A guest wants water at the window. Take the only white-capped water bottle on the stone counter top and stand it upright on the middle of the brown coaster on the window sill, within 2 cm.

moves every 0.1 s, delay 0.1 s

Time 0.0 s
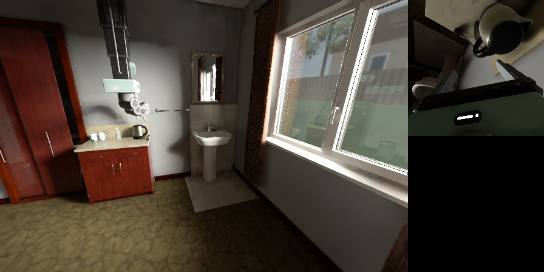C516 R287590751528590533414508550110e299525684

hold
R496499500502503502500
R488498500504507506500
R479497500507511511500
R472495501509515515500
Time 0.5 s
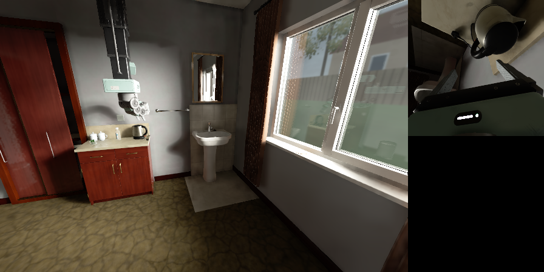C516 R285590751526591534416504554110e299526683

R465495498509519519500
R460493497510523522500
R457492497509525524500
R455493495507525526500e479522486
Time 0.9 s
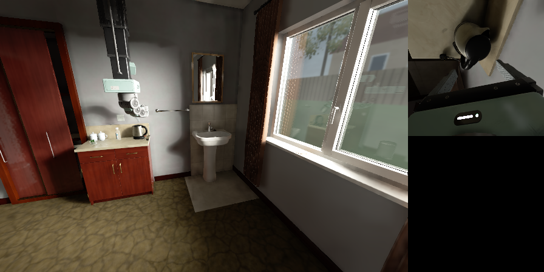C516 R268587751510590542442471576110e295532679

R454492494505524526500e470526483
R455493492503524526500e466525483
R456494491501525526500e469520484
R456494490499525526500e476513487
